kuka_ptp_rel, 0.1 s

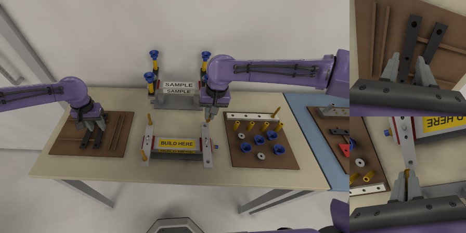R joints 121 36 54 102 -44 -83 84, 501 -155 972, 0 0 -100, 10 100 0, 9. L joints 123 46 35 98 -49 -71 54, 518 295 902, 0 0 -100, 1 100 0, 37. Torso joints 756. Base. Camera 125 -3 1464, 61 -3 -79, -5 -100 0

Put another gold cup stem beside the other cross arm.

R: PTP_REL {A1 0.00, A2 -0.06, A3 0.02, A4 -0.01, A5 0.01, A6 -0.02, A7 0.05}
R: GRIP(0.0)
L: PTP_REL {A1 0.00, A2 0.05, A3 -0.01, A4 0.00, A5 -0.01, A6 0.01, A7 -0.05}
